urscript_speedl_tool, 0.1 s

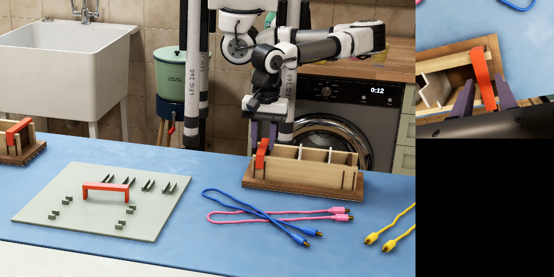R 155 619 1421, 0 100 0, -97 0 23, 33. Base. Camera 721, 1 39 92, 100 -2 0

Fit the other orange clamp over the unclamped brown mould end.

speedl(in_tool([0.124, 0.161, -0.085, -0.01, 0.01, 0.48]), a=5)
rq_move(158)
set_base([0.000, 0.000, 0.00])
